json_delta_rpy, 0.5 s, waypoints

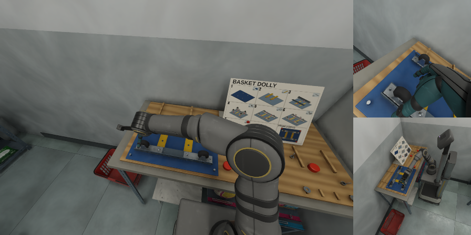R 356 402 986, -18 26 -95, 98 4 -17, 61, tips 13 -10 103, 13 89 104, 5 37 63. Base. Head 11 45. Camera 19 175 1495, 69 14 -71, 19 -98 0

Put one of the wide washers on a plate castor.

{"arm": {"position": {"x": 19.8, "y": -76.3, "z": -9.1}, "rotation": {"roll": -4.5, "pitch": -2.9, "yaw": -18.8}, "grip": 0.40, "thumb": {"thumb_x": 0.2, "thumb_y": 18.5, "thumb_z": -10.9}, "index": {"index_x": 0.5, "index_y": -24.1, "index_z": -12.6}, "middle": {"middle_x": -0.2, "middle_y": 0.0, "middle_z": 0.4}}}
